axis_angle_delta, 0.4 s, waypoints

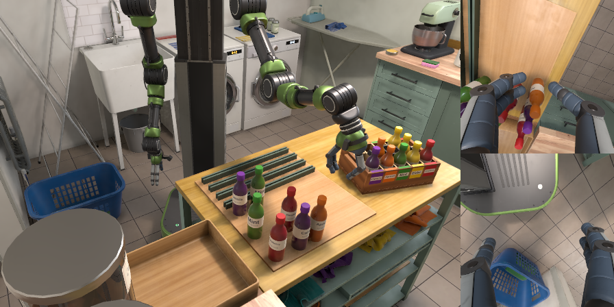R 99 -224 573, 9 0 -100, 100 -1 9, 126, tips 0 -75 146, 12 74 147, -12 74 147. L 682 541 1080, -4 -4 -100, 65 76 -6, 33, tips 0 26 145, 12 -25 147, -12 -25 147. Base. Camera 1575 235 1731, -83 -4 -56, -6 100 1

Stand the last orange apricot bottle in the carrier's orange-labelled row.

right position: 0.0 0.0 0.0; rotation: 0.09 -1.00 -0.05 0.1; index: 0.0 0.0 0.0; middle: 0.0 0.0 0.0
left position: 7.2 -5.8 -0.2; rotation: 0.31 -0.18 -0.93 2.2; gripper: 3.7; thumb: 0.0 0.1 0.0; index: 0.0 -0.1 0.0; middle: 0.0 -0.2 0.0
base: 0.0 0.0 0.0
